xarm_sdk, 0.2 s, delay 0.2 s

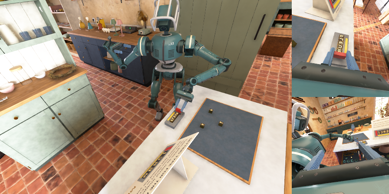R 277 -296 1145, 22 97 -7, 97 -23 -4, 110. L 602 201 863, 77 -29 -57, -36 -93 -1, 37. Base. Camera 1257 253 1516, -71 -31 -64, -31 94 -11
right.set_servo_cartesian([277.2, -295.9, 1144.8, -150.3, -85.4, 47.3])
right.set_gripper_position(850)
left.set_servo_cartesian([601.6, 201.2, 863.5, -178.6, -55.3, -22.0])
left.set_gripper_position(284)
base.move(0.0, 0.0, 0.0)

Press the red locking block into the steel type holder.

right.set_servo_cartesian([277.1, -295.8, 1144.7, -150.3, -85.4, 47.3])
left.set_servo_cartesian([606.7, 201.7, 859.2, -179.0, -54.6, -22.2])
left.set_gripper_position(217)
